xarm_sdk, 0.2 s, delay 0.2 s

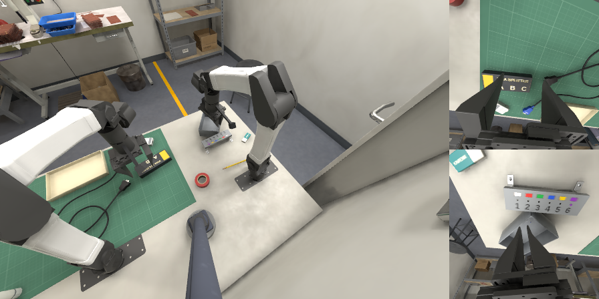R 336 -268 83, 20 -4 -98, -27 96 -9, 12. L 268 102 111, -5 3 -100, -7 100 3, 75. Camera -100 -36 632, 46 -28 -84, -52 -86 0
right.set_servo_cartesian([335.9, -267.7, 82.9, -174.7, 10.4, -163.5])
right.set_gripper_position(138)
left.set_servo_cartesian([268.3, 101.6, 110.5, 178.0, -2.6, -175.8])
left.set_gripper_position(850)

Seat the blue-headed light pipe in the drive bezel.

right.set_servo_cartesian([356.3, -258.2, 83.9, -178.5, 7.6, -124.5])
right.set_gripper_position(142)
left.set_servo_cartesian([268.4, 101.4, 110.5, 177.9, -2.7, -175.9])
